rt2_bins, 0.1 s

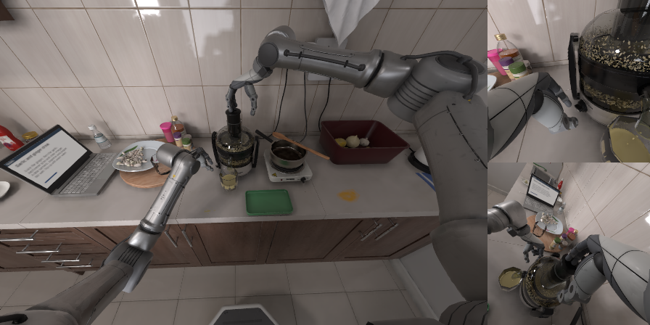R 716 -26 327, 2 1 -100, 51 86 1, 67, tips 12 9 134, 25 93 136, 6 92 136, -11 93 131. L 698 123 63, 7 -50 -87, -99 -15 0, 14, tips 15 -29 134, 16 -72 136, 6 -47 80, -11 -44 71. Base. Head -3 43. Camera 138 -4 599, 73 -4 -68, -5 -100 0

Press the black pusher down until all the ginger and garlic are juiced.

0 128 128 128 128 128 128 87 128 128 128 128 128 128 128 128 128 128 128 128 128 128 128 128 128 128 219 128 128 128 128 128 128 128 128 128 128 128 128 128 128 128 128 128
